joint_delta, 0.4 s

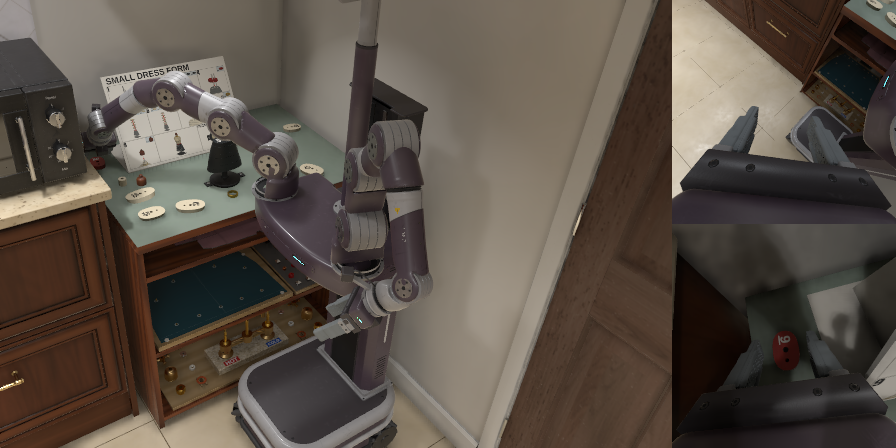R joints 51 59 1 69 -57 33 -93, 374 -745 851, -6 -66 -75, -100 8 1, 61. L joints 70 2 29 117 -141 -68 -152, 252 331 939, 42 -58 -70, -82 -58 -1, 69. Torso joints 603. Base. Camera 872 1086 1884, -52 -63 -58, -80 59 7

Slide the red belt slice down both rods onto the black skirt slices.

R504537513474467486537500
